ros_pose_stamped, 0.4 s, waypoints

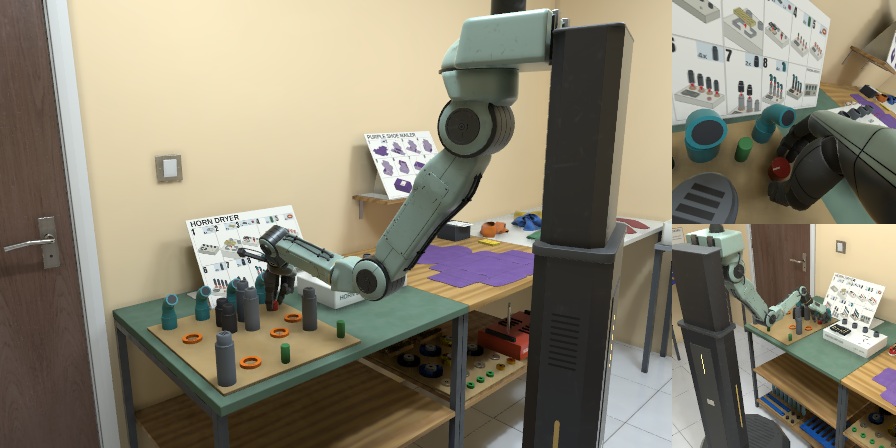R 740 -150 35, 16 7 -98, 35 -94 -1, 42, tips 19 26 149, 31 86 150, 8 87 150, -13 49 80. Base. Camera -232 968 584, 54 -82 -21, -84 -55 -2
pose: {position: {x: 0.7400, y: -0.1504, z: 0.0346}, orientation: {x: -0.980, y: -0.179, z: -0.085, w: 0.018}}
gripper: {position: 0.0417}
thumb: {thumb_x: 0.0193, thumb_y: 0.0257, thumb_z: 0.1485}
index: {index_x: 0.0305, index_y: 0.0864, index_z: 0.1502}
middle: {middle_x: 0.0081, middle_y: 0.0866, middle_z: 0.1497}
ring: {ring_x: -0.0133, ring_y: 0.0488, ring_z: 0.0795}
base: {forward: 0.0000, left: 0.0000, turn_left: 0.000}

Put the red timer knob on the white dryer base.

pose: {position: {x: 0.7402, y: -0.1494, z: 0.0305}, orientation: {x: -0.980, y: -0.179, z: -0.086, w: 0.018}}
gripper: {position: 0.0277}
thumb: {thumb_x: 0.0193, thumb_y: 0.0299, thumb_z: 0.1486}
index: {index_x: 0.0305, index_y: 0.0788, index_z: 0.1503}
middle: {middle_x: 0.0081, middle_y: 0.0758, middle_z: 0.1498}
ring: {ring_x: -0.0134, ring_y: 0.0488, ring_z: 0.0790}
